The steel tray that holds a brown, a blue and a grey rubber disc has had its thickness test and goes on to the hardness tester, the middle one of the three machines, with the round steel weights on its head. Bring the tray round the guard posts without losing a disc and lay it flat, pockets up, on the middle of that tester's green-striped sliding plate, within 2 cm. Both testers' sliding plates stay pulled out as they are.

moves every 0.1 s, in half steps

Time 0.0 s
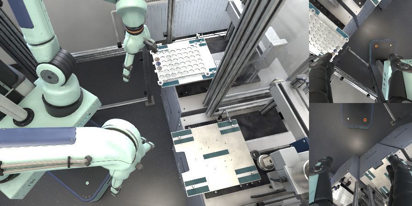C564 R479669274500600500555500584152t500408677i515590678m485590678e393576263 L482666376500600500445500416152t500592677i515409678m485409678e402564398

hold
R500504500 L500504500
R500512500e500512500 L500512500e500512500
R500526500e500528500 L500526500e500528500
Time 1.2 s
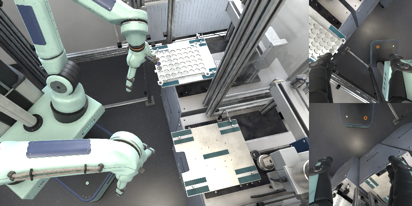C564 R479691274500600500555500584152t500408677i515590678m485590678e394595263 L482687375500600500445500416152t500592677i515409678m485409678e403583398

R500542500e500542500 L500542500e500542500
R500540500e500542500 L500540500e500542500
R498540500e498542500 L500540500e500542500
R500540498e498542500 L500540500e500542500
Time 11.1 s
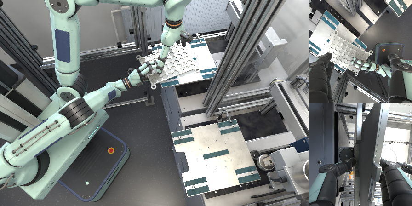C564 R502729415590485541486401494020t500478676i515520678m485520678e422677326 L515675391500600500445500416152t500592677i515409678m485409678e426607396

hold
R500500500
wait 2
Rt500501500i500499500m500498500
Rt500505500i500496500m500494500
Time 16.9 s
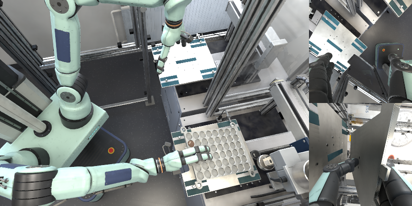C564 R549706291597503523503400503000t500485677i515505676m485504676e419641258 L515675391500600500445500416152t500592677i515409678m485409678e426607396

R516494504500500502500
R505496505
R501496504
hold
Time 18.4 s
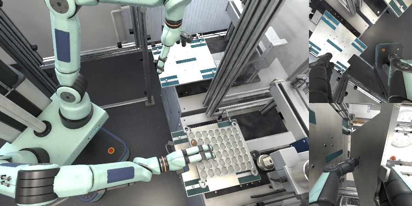C564 R551707292597505523504400504000t500485677i515505675m485503676e420642260 L515675391500600500445500416152t500592677i515409678m485409678e426607396

R498514500
R498514500501500496500
R500514500
R500514500e507510507
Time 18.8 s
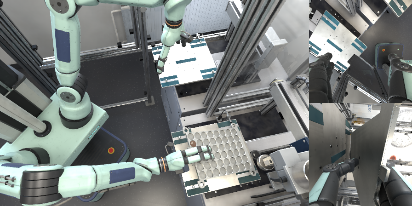C564 R551710292597504523503400504000t500485677i515505675m485503676e422645259 L515674391500600500445500416152t500592677i515409678m485409678e426607396

R500512500e505506507
Re504504503
R500500500
hold
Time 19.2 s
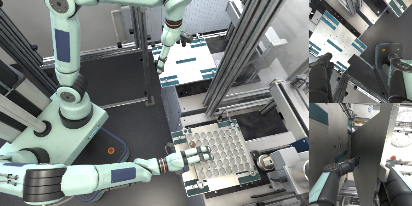C564 R551712292597504523503400504000t500485677i515505675m485503676e423646260 L515674391500600500445500416152t500592677i515409678m485409678e426607396

hold
hold
R500496500499500506500t500511496i500488493m500487492
R500492502500502510500t500499500i500499500m500499500
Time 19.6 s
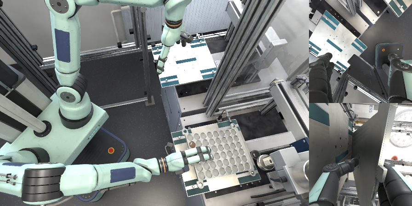C564 R551712292597507523506400504000t500485677i515505675m485504676e422645261 L515674391500600500445500416152t500592677i515409678m485409678e426607396

R500488502500502510500i500501500m500501500
R500490500500502510500
R500492500500502510500t500501500i500502500m500501500
R498492502501502508500t500501499i500502500m500502500
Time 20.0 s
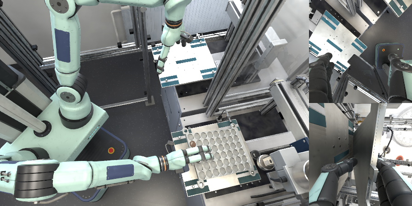C564 R550710292597514521513401504003t500480678i515506675m485505676e420641262 L515674391500600500445500416152t500592677i515409678m485409678e426607396

R490496498501500506500t500498498i500506500m500506500
R480500497t500497498i500510501m500512501
R467500491i500510502m500512502
R455500491t500503498i500508502m500509502
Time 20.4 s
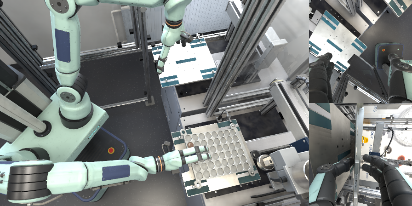C564 R545711291596516521515401503022t500472678i515516677m485516677e417638261 L515675391500600500445500416152t500592677i515409678m485409678e426607396

R453506491
R455510491500500498500t500507497
R459518492501500496500t500507498i500501501
R463520492501500494500t500508498i500501501m500501500
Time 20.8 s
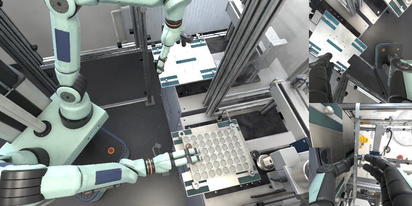C564 R536714290597514521514401503023t500474677i515519678m485519678e415635258 L515674391500600500445500416152t500592677i515409678m485409678e426607396

R465522491501500494500
R467522491501500496500t500507498
R471522494501500496500t500506498
R474520496501500496500t500506498
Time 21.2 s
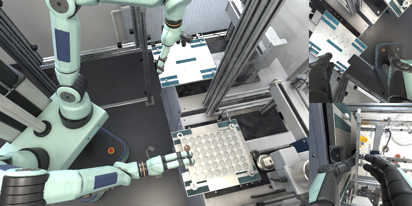C564 R530718288597511521511401502020t500477676i515520678m485519678e415637255 L515674391500600500445500416152t500592677i515409678m485409678e426607396

R480520497
R484518498501500496500t500506499
R486520498
R488520496
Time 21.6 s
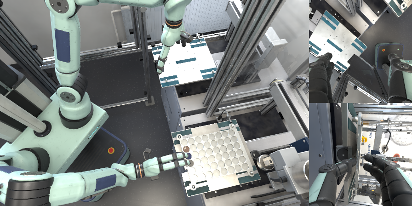C564 R527723287597509521509400502018t500478676i515520678m485519678e417640253 L515675391500600500445500416152t500592677i515409678m485409678e426607396

R492520497500500498500t500504499
R496520499t500503499
R498520500500498498500
R498514500t500502499
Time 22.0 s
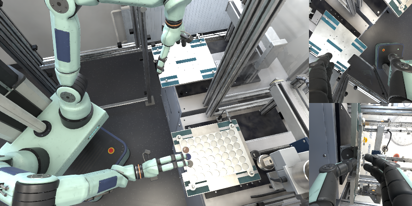C564 R526727287597508522507400502017t500480676i515520678m485519678e420643252 L515674391500600500445500416152t500592677i515409678m485409678e426607396

R498508500500500498500
R500504500t500498501
R500502500
hold
hold
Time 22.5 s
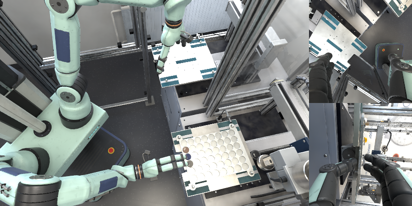C564 R526728287597507522507400502018t500479676i515520678m485519678e420645252 L515674391500600500445500416152t500592677i515409678m485409678e426607396

hold
hold
R500500498
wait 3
R490500498t500496500i500503500m500504500
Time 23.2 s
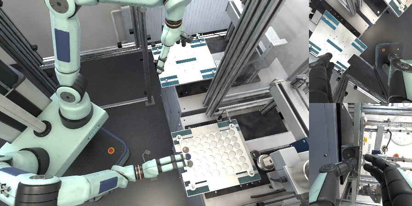C564 R526728287597507522507400502018t500479676i515520678m485520678e420645252 L515674391500600500445500416152t500592677i515409678m485409678e426607396

R476500496t500493500i500507500m500507500
R455500491502500498500t500490500i500510500m500510500
R435498486503500496500t500489500i500511500m500511500
R428496483501500496500t500489500i500511500m500512500e482488473
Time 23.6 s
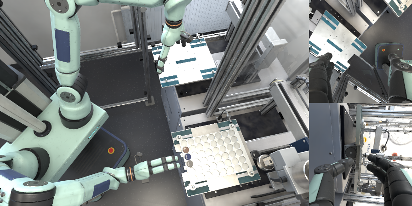C564 R515728285598506521506400501042t500467677i515531678m485531678e418643248 L515674391500600500445500416152t500592677i515409678m485409678e426607396

R429492485501500496500t500491500i500509500m500509500e481486477
R447494488501500496500t500495500m500506500 L500500502
R467494491
R484498498
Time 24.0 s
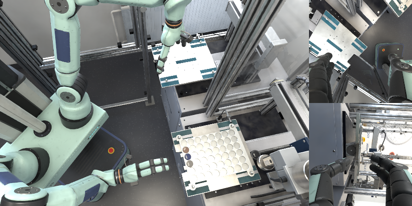C564 R505726282598504521504400501055t500460677i515538678m485538678e415641244 L515674391500600500445500416152t500592677i515409678m485409678e426607396

hold
R500500500
hold
hold
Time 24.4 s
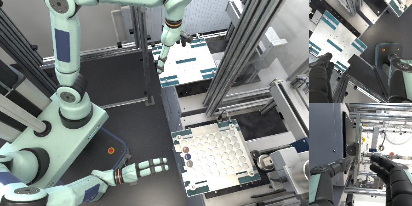C564 R505726282598504522504400501055t500460677i515538678m485539678e415641243 L515675391500600500445500416152t500592677i515409678m485409678e426607396

hold
hold
hold
hold
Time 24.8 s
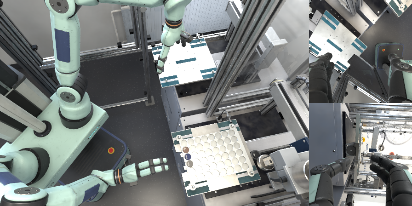C564 R505726282598504522503400501055t500460677i515538678m485539678e415641243 L515674391500600500445500416152t500592677i515409678m485409678e426607396

done
